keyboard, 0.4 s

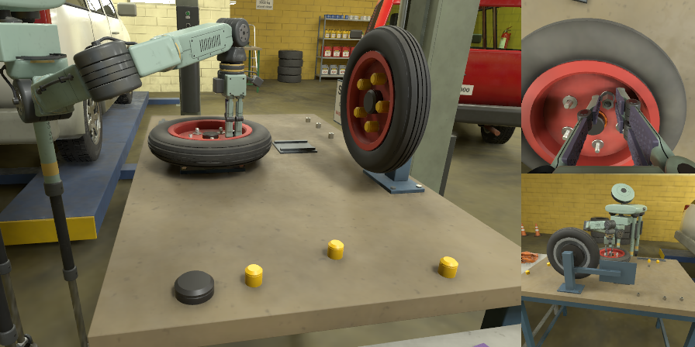R -71 257 1009, 0 100 -1, 38 0 -93, 25. Base. Camera 357, 1 35 93, 100 -3 0

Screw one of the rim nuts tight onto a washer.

> q46
